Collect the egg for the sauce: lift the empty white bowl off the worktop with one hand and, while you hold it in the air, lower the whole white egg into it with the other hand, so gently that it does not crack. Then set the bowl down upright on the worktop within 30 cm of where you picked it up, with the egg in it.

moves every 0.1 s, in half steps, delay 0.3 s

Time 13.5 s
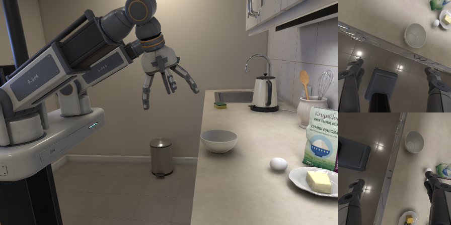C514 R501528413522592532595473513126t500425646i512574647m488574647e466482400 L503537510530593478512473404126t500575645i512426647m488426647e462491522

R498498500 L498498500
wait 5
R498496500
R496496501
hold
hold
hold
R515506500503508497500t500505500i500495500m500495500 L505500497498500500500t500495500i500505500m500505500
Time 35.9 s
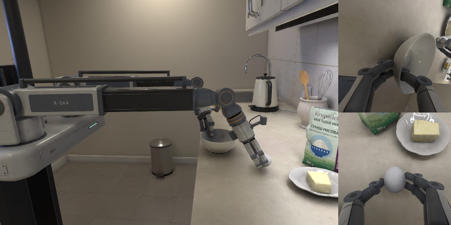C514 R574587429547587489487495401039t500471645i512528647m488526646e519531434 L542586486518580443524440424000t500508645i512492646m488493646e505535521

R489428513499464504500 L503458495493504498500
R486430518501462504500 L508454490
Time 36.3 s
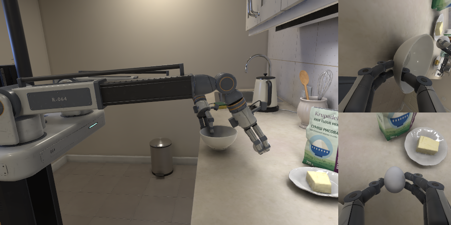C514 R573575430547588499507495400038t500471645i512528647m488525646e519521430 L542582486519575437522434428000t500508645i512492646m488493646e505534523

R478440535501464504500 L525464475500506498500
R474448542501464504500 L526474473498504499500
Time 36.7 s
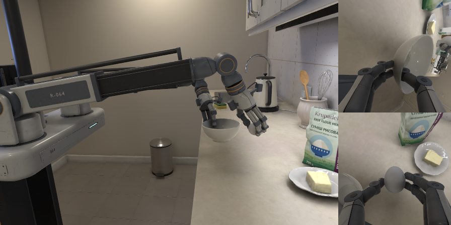C514 R569560436542590513537496407038t500472646i512528647m488526647e518507429 L546573483517575436519434428000t500508645i512492646m488493646e511526520

R467472556499464504500 L518490481498502499500
R467486558501466504500 L514492484498502500500
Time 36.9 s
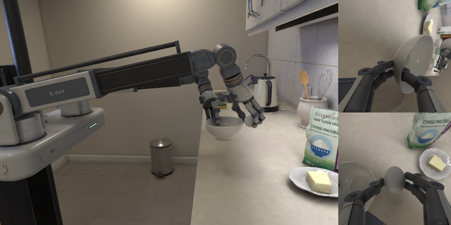C514 R566555441538591518549497413038t500472646i512528647m488526647e517502430 L549571479516575435518433428000t500508645i512492646m488493646e515525518

R472496551501468504500 L512494489498502500500
R475502539501474504500 L505496495
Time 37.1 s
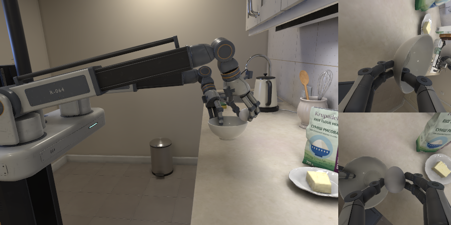C514 R563552447534591523560497420038t500472646i512528647m488526647e517500433 L551570477515575435517433427000t500508645i512492646m488493646e517524516

R481504530500482502500
R487502516500490502500
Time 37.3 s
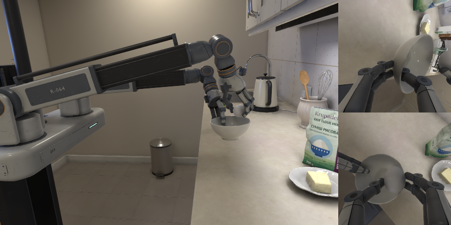C514 R560551453530592527569498428038t500472646i512528647m488526647e516499436 L553570476514575435516433427000t500508645i512492646m488493646e519524515

R495498505
hold
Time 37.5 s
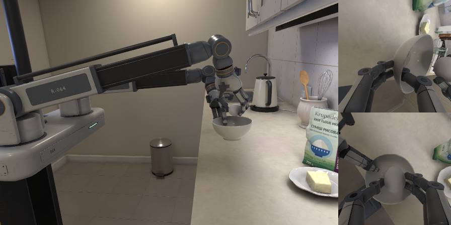C514 R558552456527592529574499433038t500472646i512528647m488526647e516499437 L554570475514574435516433427000t500508645i512492646m488493646e520524515

hold
R499508502
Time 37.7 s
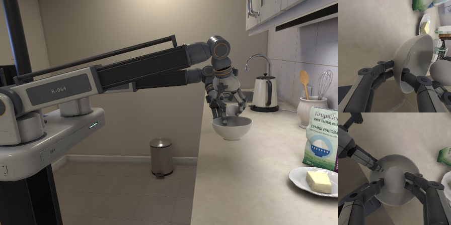C514 R557552458525592530577500437038t500472646i512528647m488526647e516500438 L553570475514574435516433427000t500508645i512492646m488493646e519524515

R501522506
R504536509
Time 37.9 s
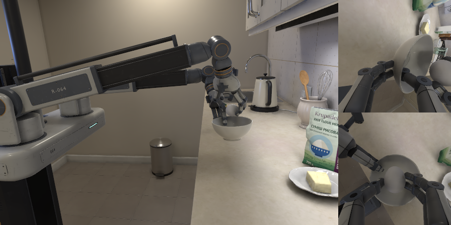C514 R557552458525592530577500437038t500472646i512528647m488526647e516500438 L553570475514574435516433427000t500508645i512492646m488493646e519524515

R502542510
R502542508
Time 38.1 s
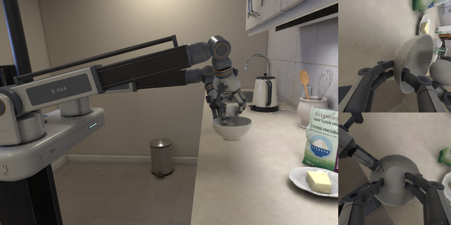C514 R557553458525592530577500437038t500472646i512528647m488526647e516501438 L553570475514574435516433427000t500508645i512492646m488493646e519524515

R501540506
R499536504
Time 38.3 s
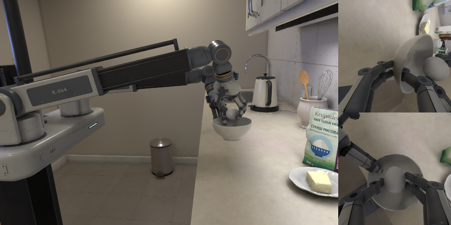C514 R558558460525592530577500437038t500472646i512528647m488526647e517506439 L553570475514574435516433427000t500508645i512492646m488493646e519524515

R499532502
R499524502
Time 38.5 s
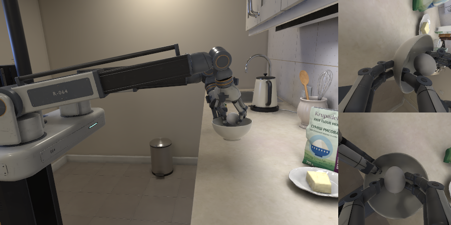C514 R558562460525592530577500437038t500472646i512528647m488526647e517508440 L553570475514574435516433427000t500508645i512492646m488493646e519524515

R498518500
R498514500 Lt500476485i500518491
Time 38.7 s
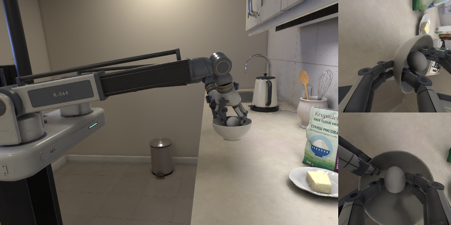C514 R558566461525592530577500437038t500472646i512528647m488526647e518512440 L553570475514574435516433427000t500508645i512492646m488493646e519524515

R498510499
R498506500
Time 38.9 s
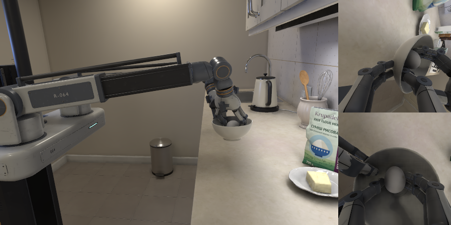C514 R558570461525592530577500437038t500472646i512528647m488526647e518516440 L553570475514574435516433427000t500508645i512492646m488493646e519524515

R498502500
R498500500
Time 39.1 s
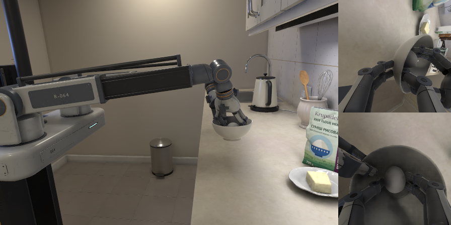C514 R558571461525592530577500437038t500472646i512528647m488526647e518516440 L553570475514574435516433427000t500508645i512492646m488493646e519524515

hold
hold
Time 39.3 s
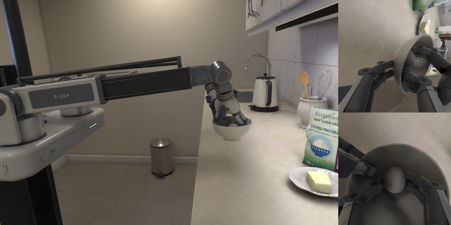C514 R558573461525592530577500437038t500472646i512528647m488526647e518517440 L553570475514574435516433427000t500508645i512492646m488493646e519524515

hold
Rt500505499i500496499m500497499
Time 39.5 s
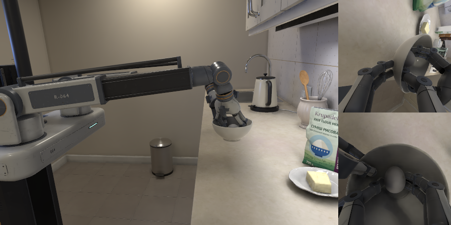C514 R558573461525592530577500437038t500472646i512528647m488526647e518518440 L553570475514574435516433427000t500508645i512492646m488493646e519524515

Rt500501500i500499500m500499500
Rt500498500i500501500m500502500
Rt500497500i500503500m500503500
Rt500496500i500504500m500504500
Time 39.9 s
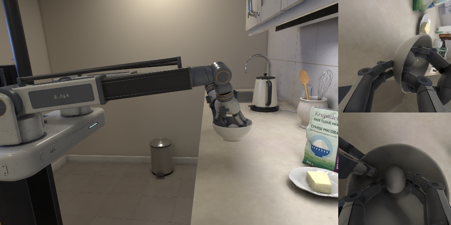C514 R558573461525592530577500437039t500471646i512529647m488526647e518518440 L553570475514574435516433427000t500508645i512492646m488493646e519524515

Rt500494500i500506500m500508500
Rt500496500i500504500
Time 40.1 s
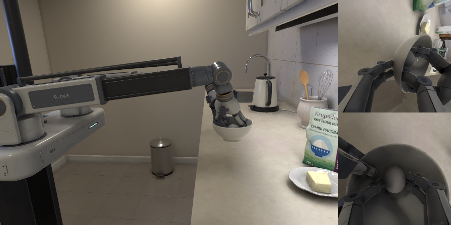C514 R558573461525592530577500437041t500470646i512529647m488527647e518518440 L553570475514575435516433427000t500508645i512492646m488493646e519524515

hold
Rt500498500m500502500
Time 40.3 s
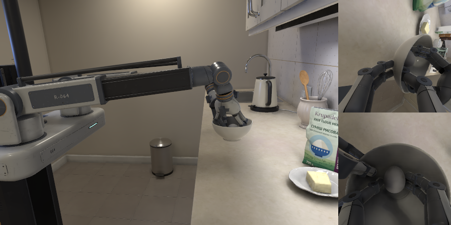C514 R558573461525592530577500437044t500468646i512531647m488528647e518518440 L553570475514574435516433427000t500508645i512492646m488493646e519524515

hold
hold
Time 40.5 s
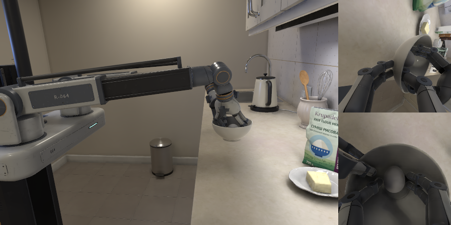C514 R558573461525592530577500437052t500465646i512534647m488534647e518518440 L553570475514574435516433427000t500507645i512492646m488492646e519524515

Rt500498500
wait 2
R496486499
R495472497
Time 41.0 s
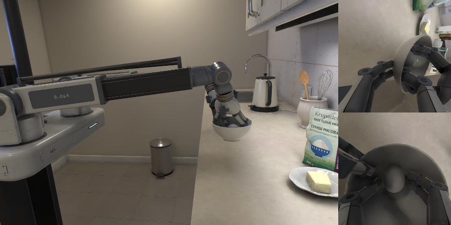C514 R558573461525592530577500437053t500464646i512535647m488535647e518518440 L553570475514574435516433427000t500507645i512492646m488492646e519524515

R493458496
R492448494t500501500 L498496500
R484438487 L498506500
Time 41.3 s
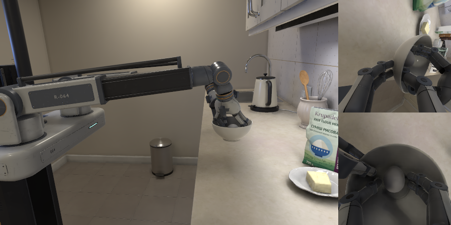C514 R558572461525592530577500437054t500464646i512535647m488535647e518517440 L553570475514574435516433427000t500507645i512492646m488492646e519524515

R477432481500502500500 L498516500500500500500
R460440471500506500500 L496528501
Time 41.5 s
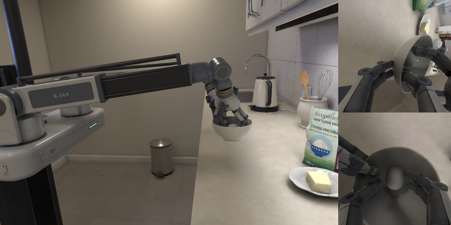C514 R558568461525592530577500437054t500463646i512535647m488535647e517514440 L553570475514574435516433427000t500507645i512492646m488492646e519524515

R445452462500512500500 L498534499500500502500
R430468452500520500500 L498538499
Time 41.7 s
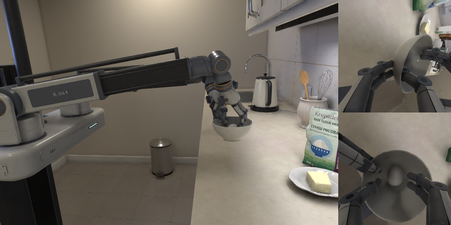C514 R556560459525592530577500436054t500464646i512535647m488535647e515505438 L554571475514574435516433427000t500507645i512492646m488492646e520526515

R420482446500524500500 L498536500500500500500
R423490447500524500500 L498530500500500500500
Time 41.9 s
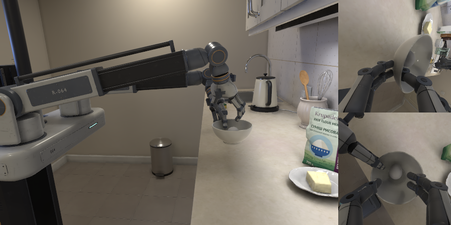C514 R552555456526592529575500434053t500464646i512535647m488535647e509501435 L553575475514575435517434427000t500507645i512492646m488492646e520529514

R432496453500520500500 L498526500
R448498466500516500500 L498520500500500500500
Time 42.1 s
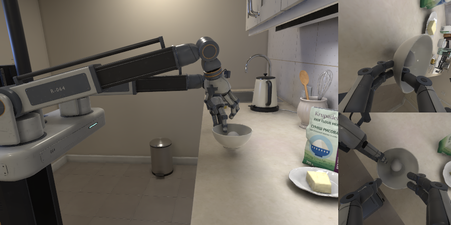C514 R544552450528592527570500428053t500464646i512535647m488535647e499500432 L554580475513575436517434427000t500507645i512492646m488492646e520533514

R463500474500510500500 L498514500
R479498489500506502500 L498508500
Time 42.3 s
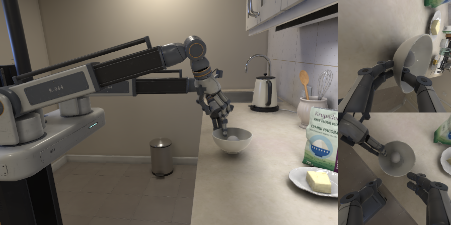C514 R538551446530592525565500424053t500464646i512535647m488535647e495500430 L553583475513576436517435426000t500507645i512492646m488492646e520534514

L498504500
R498496500
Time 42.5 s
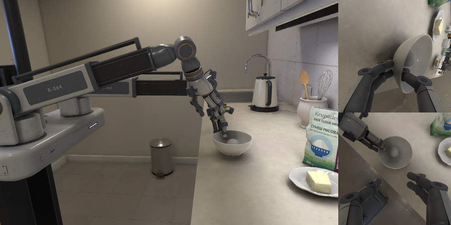C514 R532551441532592523559500419053t500464646i512535647m488535647e486501427 L554586475513576436518435426000t500507645i512492646m488492646e521537514

hold
L496496501
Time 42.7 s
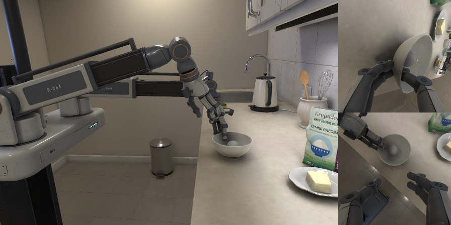C514 R530552440532592523558500418053t500464646i512535647m488535647e485501427 L554587475513576437518435426000t500507645i512492646m488492646e521538514

hold
L498496500
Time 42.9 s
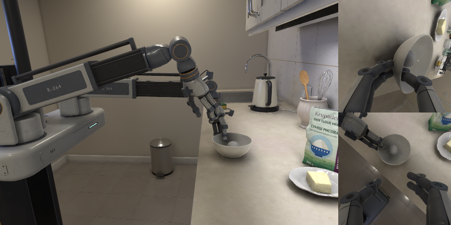C514 R530552440532592523558500418053t500464646i512535647m488535647e486501427 L554588475513576436518435426000t500507645i512492646m488493646e521538514

hold
L498498500500500500500t500487493i500509496m500508497
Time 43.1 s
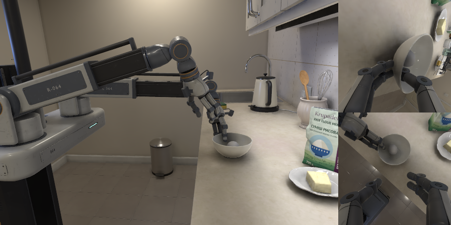C514 R530552440532592523558500418053t500464646i512535647m488535647e486501427 L553588475513576436518435426000t500507645i512492646m488493646e520538514

Lt500499500i500501500m500501500
L498496499t500501500i500498500m500499500
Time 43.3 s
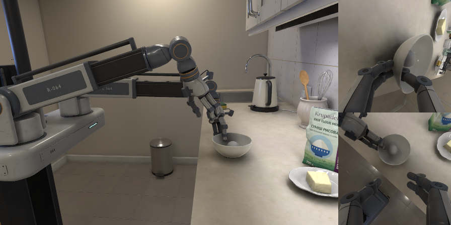C514 R530551440532592523558500418053t500464646i512535647m488535647e486501427 L553588475513576437518435426000t500508645i512492646m488493646e521538514

Lt500502500i500497500m500497500
Lt500503499i500496500m500496500
Lt500508499i500492500m500492500
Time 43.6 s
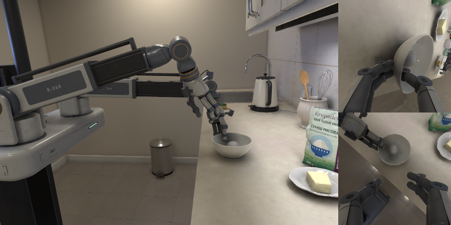C514 R530552440532592523558500418053t500464646i512535647m488535647e486501427 L553587475513576437518435426002t500510646i512491646m488491646e521538514

Lt500516500i500484500m500482500
L498498500t500520500i500480500m500480500
Li500485500
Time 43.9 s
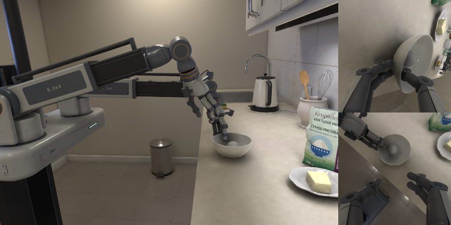C514 R530552440532592523558500418053t500464646i512535647m488535647e486501427 L553587475513576436518435426004t500511646i512489646m488490646e521538514

hold
hold
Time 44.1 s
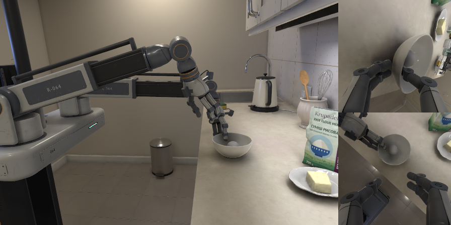C514 R530552440532592523558500418053t500464646i512535647m488535647e486501427 L553588475513576436518435426024t500521646i512480646m488480646e521538514

hold
hold
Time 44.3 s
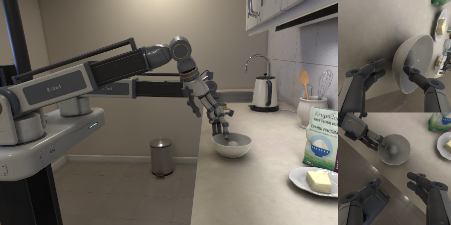C514 R530552440532592523558500418053t500464646i512535647m488535647e486501427 L554588475513576436518435426044t500531645i512470646m488470646e521538514

hold
hold
hold
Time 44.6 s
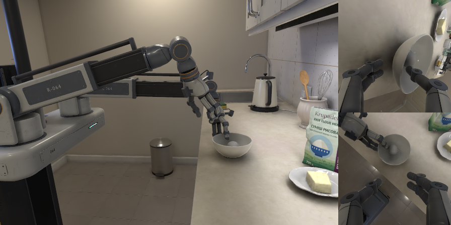C514 R530552440532592523558500418053t500464646i512535647m488535647e486501427 L554588475513576436518435426048t500533645i512468646m488468646e521538514

L497490503
L496480507
L493468514
L491458521
L488450526502500501500
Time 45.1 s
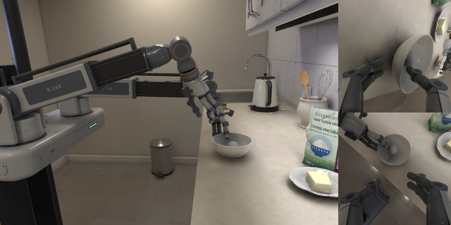C514 R530552440532592523558500418053t500464646i512535647m488535647e486501427 L553587476513576436518435426048t500533645i512468646m488468646e520537514

L485442529509500502500
L478434535515500502500
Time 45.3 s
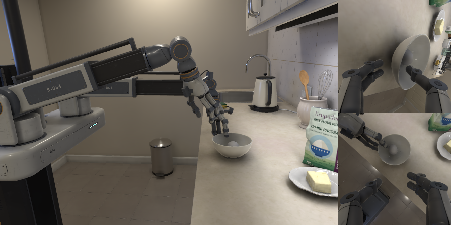C514 R530552440532592523558500418053t500464646i512535647m488535647e486501427 L553583477513576436518435426048t500533645i512468646m488468646e520534516

L471426540519500503500
L467426541522500505500
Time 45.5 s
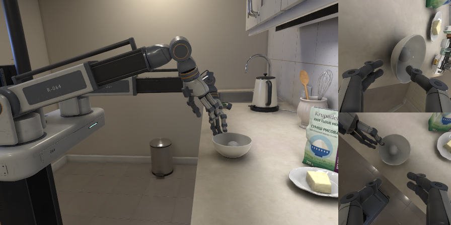C514 R530552440532592523558500418053t500464646i512535647m488535647e486501427 L552579479513577437518436426048t500533645i512468646m488468646e519531517

L466436537520500505500
L471450530517500504500
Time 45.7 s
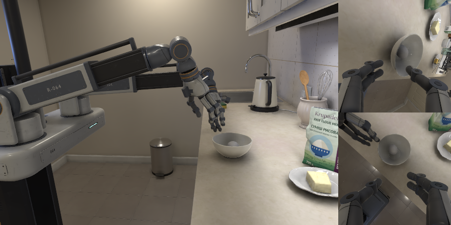C514 R530552440532592523558500418053t500464646i512535647m488535647e486501427 L550573483512580441518440422048t500533645i512468646m488468646e517524518

L475464523513500503500
L483476513509502502500
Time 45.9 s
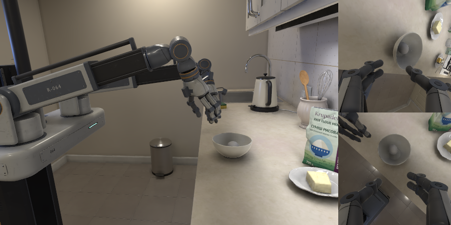C514 R530552440532592523558500418053t500464646i512535647m488535647e486501427 L546564489510585449520448417048t500533645i512468646m488468646e514512519

L491488506
hold
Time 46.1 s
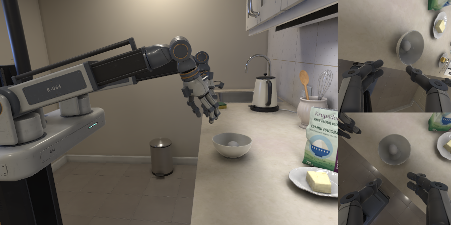C514 R530552440532592523558500418053t500464646i512535647m488535647e486501427 L543559492509588454520453414048t500533645i512468646m488468646e512508519

hold
hold
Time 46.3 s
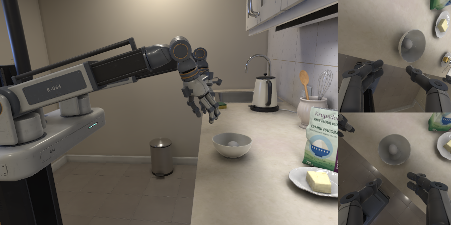C514 R530552440532592523558500418053t500464646i512535647m488535647e486501427 L542558493509590456520456413048t500533645i512468646m488468646e511506519

hold
hold
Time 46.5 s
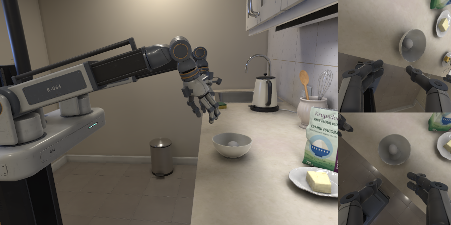C514 R530552440532592523558500418053t500464646i512535647m488535647e486501427 L542557493508590456520456413048t500533645i512468646m488468646e512506519

hold
hold
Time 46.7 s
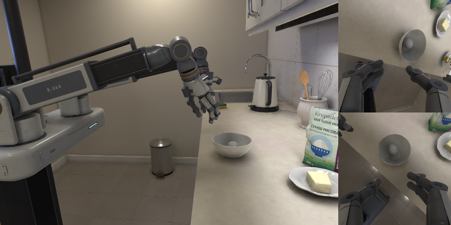C514 R530552440532592523558500418053t500464646i512535647m488535647e486501427 L542557493508590456520456413048t500533645i512468646m488468646e512506519

hold
hold
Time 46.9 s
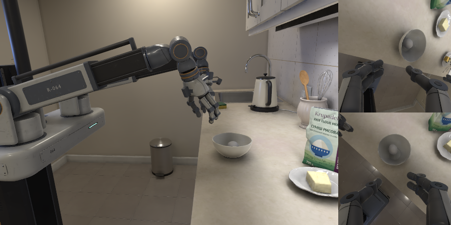C514 R530552440532592523558500418053t500464646i512535647m488535647e486501427 L542557493508590456520456413048t500533645i512468646m488468646e512506519

hold
hold
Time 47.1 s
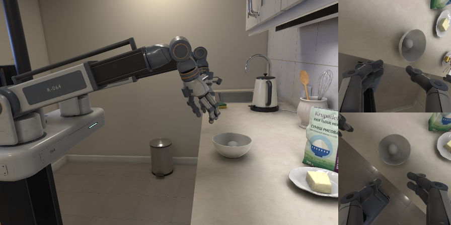C514 R530552440532592523558500418053t500464646i512535647m488535647e486501427 L542557493508590456520456413048t500533645i512468646m488468646e512506519

done
